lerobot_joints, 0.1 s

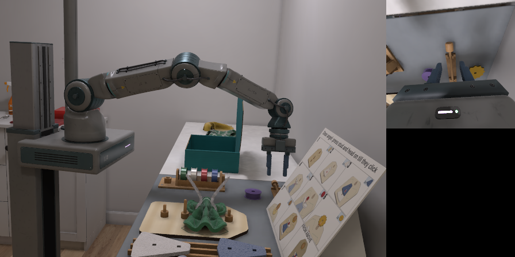R joints 3 69 27 51 -39 67 107, 749 64 67, 3 -17 -98, 99 15 0, 44. Torso joints 549. Base. Camera 724 -1275 454, -20 96 -18, 98 21 4
{"j1.pos": 2.6, "j2.pos": 68.9, "j3.pos": 27.5, "j4.pos": 51.5, "j5.pos": -39.0, "j6.pos": 67.2, "j7.pos": 106.7, "grip.pos": 40, "t1.pos": 549.4, "forward.pos": 0.0, "left.pos": 0.0, "turn_left.pos": 0.0}

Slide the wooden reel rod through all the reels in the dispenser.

{"j1.pos": 2.3, "j2.pos": 69.1, "j3.pos": 27.4, "j4.pos": 51.8, "j5.pos": -39.0, "j6.pos": 66.9, "j7.pos": 107.2, "grip.pos": 40, "t1.pos": 549.4, "forward.pos": -0.2, "left.pos": 0.0, "turn_left.pos": 0.0}
